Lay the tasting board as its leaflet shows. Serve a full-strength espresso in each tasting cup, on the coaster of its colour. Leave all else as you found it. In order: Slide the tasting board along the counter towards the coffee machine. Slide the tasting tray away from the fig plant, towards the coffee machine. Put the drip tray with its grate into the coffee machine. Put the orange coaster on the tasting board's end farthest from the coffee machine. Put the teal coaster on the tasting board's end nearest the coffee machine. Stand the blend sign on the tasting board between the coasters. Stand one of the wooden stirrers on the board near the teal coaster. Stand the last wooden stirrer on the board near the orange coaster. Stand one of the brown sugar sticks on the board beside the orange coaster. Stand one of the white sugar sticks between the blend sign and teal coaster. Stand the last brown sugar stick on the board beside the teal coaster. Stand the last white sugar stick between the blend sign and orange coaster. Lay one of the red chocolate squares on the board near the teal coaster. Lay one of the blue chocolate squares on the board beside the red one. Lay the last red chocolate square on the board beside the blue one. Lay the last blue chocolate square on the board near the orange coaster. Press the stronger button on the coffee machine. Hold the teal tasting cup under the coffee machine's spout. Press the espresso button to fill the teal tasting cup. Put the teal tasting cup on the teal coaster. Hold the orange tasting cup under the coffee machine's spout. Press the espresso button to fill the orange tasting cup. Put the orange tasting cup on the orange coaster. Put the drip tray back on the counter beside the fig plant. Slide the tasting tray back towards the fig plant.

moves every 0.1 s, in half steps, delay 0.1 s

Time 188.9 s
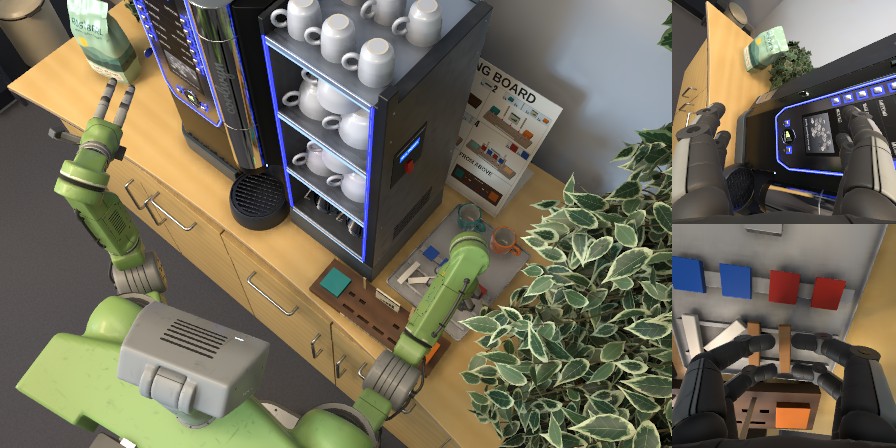C563 R565864385499600500582501443015t518484631i518515631m482515631r482484631e523823324 L379762448492544589546422543126t518574647i518426647m482426647r482574647e390810377

R501526497
R499522498
R499516498
hold
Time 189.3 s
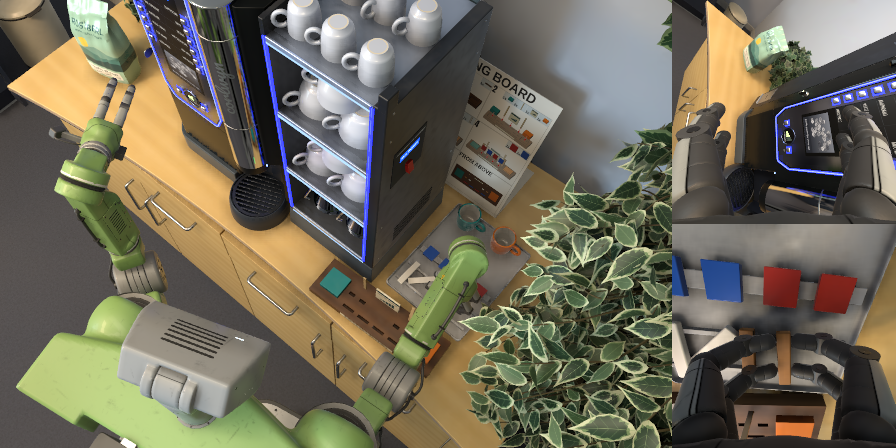C563 R565869385499600500581500442015t518484631i518515631m482515631r482484631e523826324 L379762448492544589546422543126t518574647i518426647m482426647r482574647e390810377

hold
hold
R501500497t500505500i500495500m500495500r500505500
hold
Rt500502500i500498500m500495500r500505500
